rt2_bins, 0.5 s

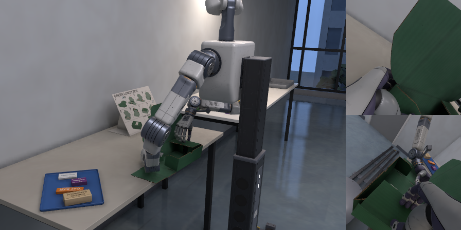R 288 -99 876, 1 4 -100, 0 100 4, 36, tips 22 21 124, 21 71 125, 4 73 125, -12 74 122, -27 77 109. L 382 71 834, 1 -98 -20, -100 -1 -3, 53, tips 15 -7 124, 21 -77 125, 4 -74 125, -12 -72 121, -28 -97 106. Base. Camera -541 1512 1509, 48 -84 -26, -86 -50 3

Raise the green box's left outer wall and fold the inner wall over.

0 128 128 128 128 128 128 159 128 127 128 128 129 128 128 128 128 128 128 128 128 128 128 122 181 128 129 133 116 129 128 127 128 128 128 128 128 128 128 128 128 128 128 139 131 128 128 128
